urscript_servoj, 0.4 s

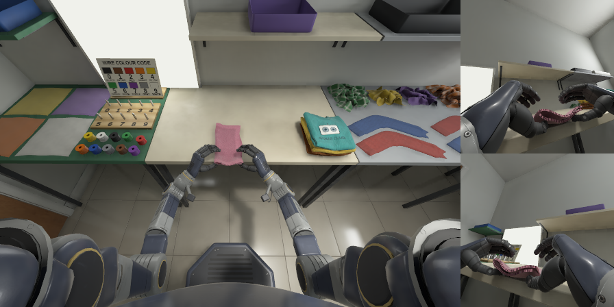R joints 23 7 -26 55 137 -62 -114, 515 -41 798, 51 82 -27, 47 0 88, 48, tips 15 15 125, 21 78 125, 4 78 126, -13 77 122, -27 79 110. L joints 15 7 -12 54 132 -66 -112, 515 57 798, 51 -82 -27, -47 0 -88, 46, tips 15 -17 125, 21 -78 125, 4 -78 125, -12 -77 122, -27 -80 109. Torso joints 556. Base. Head 0 55. Camera 105 0 1407, 57 0 -82, 0 -100 0
servoj([0.4009, 0.1196, -0.4540, 0.9595, 2.3990, -1.0868, -1.9950]) # right
rq_move(128) # right
set_thumb([0.015, 0.015, 0.125]) # right
set_index([0.021, 0.078, 0.125]) # right
set_middle([0.004, 0.078, 0.126]) # right
set_ring([-0.013, 0.077, 0.122]) # right
set_little([-0.027, 0.079, 0.110]) # right
servoj([0.2615, 0.1213, -0.2149, 0.9429, 2.3054, -1.1531, -1.9478]) # left
rq_move(132) # left
set_thumb([0.015, -0.017, 0.125]) # left
set_index([0.021, -0.078, 0.125]) # left
set_middle([0.004, -0.078, 0.125]) # left
set_ring([-0.012, -0.077, 0.122]) # left
set_little([-0.027, -0.080, 0.109]) # left
set_torso([0.556])
set_base([0.000, 0.000, 0.0000])
set_head([0.0017, 0.9579])

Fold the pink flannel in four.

servoj([0.3927, 0.1246, -0.4511, 0.9254, 2.4167, -1.1113, -2.0252]) # right
rq_move(168) # right
set_thumb([0.015, 0.023, 0.125]) # right
set_index([0.021, 0.069, 0.125]) # right
set_middle([0.004, 0.069, 0.126]) # right
set_ring([-0.013, 0.069, 0.122]) # right
set_little([-0.027, 0.073, 0.110]) # right
servoj([0.2581, 0.1206, -0.2130, 0.9209, 2.3142, -1.1684, -1.9669]) # left
rq_move(170) # left
set_thumb([0.015, -0.023, 0.125]) # left
set_index([0.021, -0.069, 0.125]) # left
set_middle([0.004, -0.071, 0.125]) # left
set_ring([-0.012, -0.069, 0.122]) # left
set_little([-0.028, -0.073, 0.109]) # left
